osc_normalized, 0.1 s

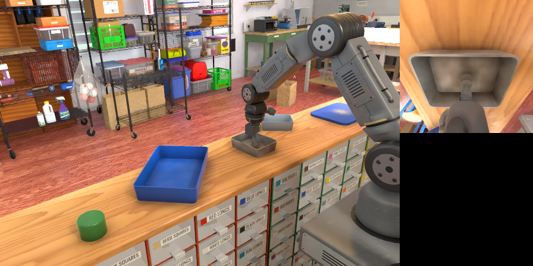R 541 -16 15, 0 0 -100, -96 -28 0, 0. Camera -187 726 510, 76 -52 -39, -58 -81 -4

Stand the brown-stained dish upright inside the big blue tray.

[0.005, -0.002, -0.032, 0.000, 0.000, 0.000, 1.00]
